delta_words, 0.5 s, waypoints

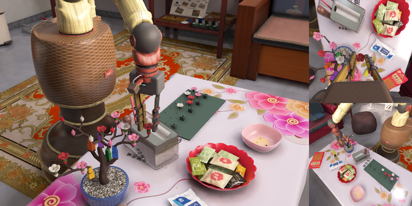R -25 573 834, 0 100 1, 92 0 -40, 29. Base. Camera 855, -1 51 86, 100 1 0

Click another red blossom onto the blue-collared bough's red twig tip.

R right 1 up 2 near 1 tipaway 0 open 15 B500500500
